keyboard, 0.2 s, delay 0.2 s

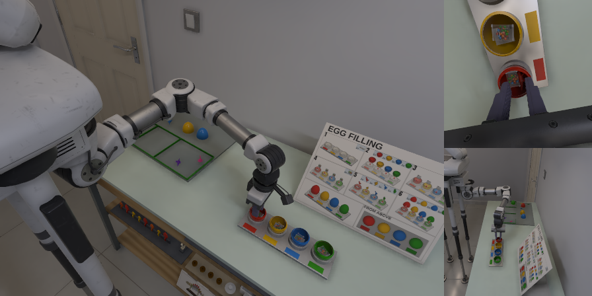R 149 698 516, 0 100 0, -57 0 -82, 24. Base. Camera 761, 3 65 76, 100 -5 0

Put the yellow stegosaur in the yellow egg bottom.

> a23 r10 w30 e3 z11
